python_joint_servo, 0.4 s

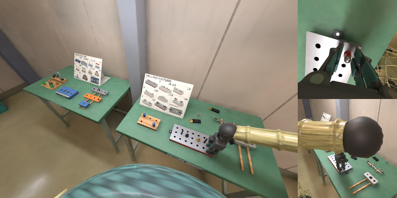R joints 105 63 42 130 -108 -60 -12, 506 -309 896, 0 0 -100, -98 18 0, 31. Torso joints 791. Base. Camera 130 19 1642, 69 17 -70, 24 -97 0
arm.servo_j([1.838, 1.106, 0.735, 2.265, -1.883, -1.043, -0.201])
arm.gripper.move(0.031)
torso.move(0.791)
base.move(0.000, 0.000, 0.000)

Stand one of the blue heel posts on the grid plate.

arm.servo_j([1.919, 1.142, 0.773, 2.309, -1.796, -1.124, -0.234])
torso.move(0.792)
